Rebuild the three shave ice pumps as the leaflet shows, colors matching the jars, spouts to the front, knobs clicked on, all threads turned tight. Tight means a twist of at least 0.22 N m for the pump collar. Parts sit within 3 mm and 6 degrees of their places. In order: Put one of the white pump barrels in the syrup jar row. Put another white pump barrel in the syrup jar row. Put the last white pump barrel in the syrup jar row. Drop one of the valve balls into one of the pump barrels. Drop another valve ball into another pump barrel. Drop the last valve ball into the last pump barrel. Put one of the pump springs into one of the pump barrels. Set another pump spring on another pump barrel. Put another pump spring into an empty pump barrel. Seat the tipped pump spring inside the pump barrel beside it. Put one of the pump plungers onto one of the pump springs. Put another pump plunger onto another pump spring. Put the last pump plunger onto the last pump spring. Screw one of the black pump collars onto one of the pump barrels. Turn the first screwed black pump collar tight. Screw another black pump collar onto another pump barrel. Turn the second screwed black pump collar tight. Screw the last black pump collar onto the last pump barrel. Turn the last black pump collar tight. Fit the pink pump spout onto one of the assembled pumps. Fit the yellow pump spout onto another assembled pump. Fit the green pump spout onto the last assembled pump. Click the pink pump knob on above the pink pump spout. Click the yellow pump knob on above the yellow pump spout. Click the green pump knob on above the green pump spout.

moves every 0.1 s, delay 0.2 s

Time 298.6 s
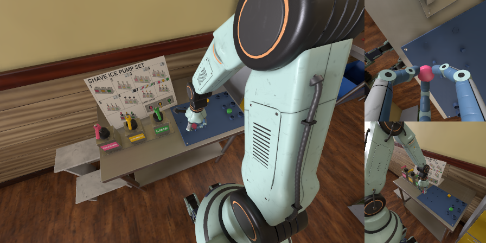C557 R512651346500600500559500581023t500481645i519511646m484509646e530516300 E479557

R469461496
R463466496
R458473495
R454479494
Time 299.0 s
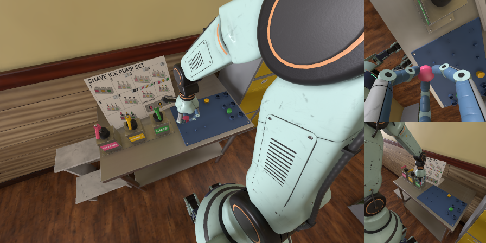C557 R500630344501600500559500581023t500481645i519511646m484509646e531509288 E479557

R452485494
R450489494
R450491494
R449492494
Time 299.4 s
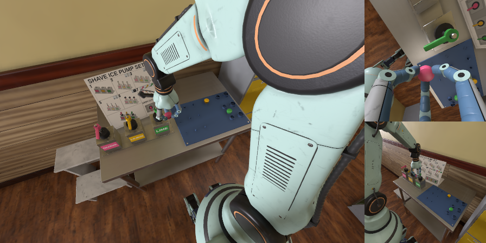C557 R480621341501600500559499581023t500481645i519511646m484509646e527510286 E479557

R449492494
R450492494
R450492494m535481471
R450492494
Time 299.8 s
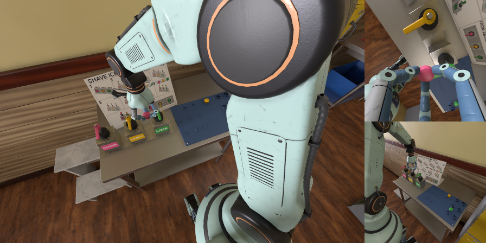C557 R457617338501600500559499581023t500481645i519511646m484509646e518514289 E479557

R450492493
R450492493
R449493494
R449494494
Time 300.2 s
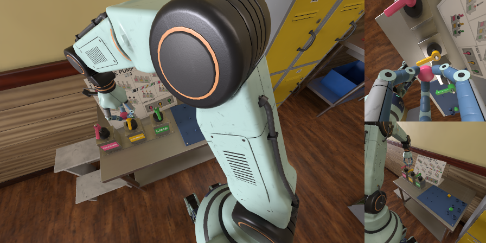C557 R435614335501600500559499581023t500481645i519511646m484509646e505520291 E479557

R450497494
R453500494
R463506495
R475511497
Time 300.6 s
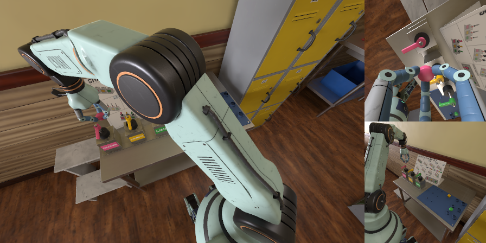C557 R413612332501600500559500581023t500481645i519511646m484509646e490531293 E479557

R487510499
R496506500500501501500
hold
R501500500500500501500
